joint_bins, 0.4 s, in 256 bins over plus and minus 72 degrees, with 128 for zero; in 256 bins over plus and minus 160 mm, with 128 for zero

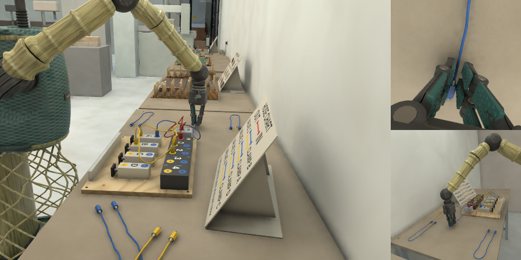R joints 129 -10 27 86 -23 -49 147, 776 93 36, -2 -7 -100, -96 27 0, 13. Torso joints 582. Base. Camera 748 -1374 501, 1 94 -33, 100 -1 3

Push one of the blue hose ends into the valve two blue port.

132 141 134 134 107 123 86 18 129 128 128 128
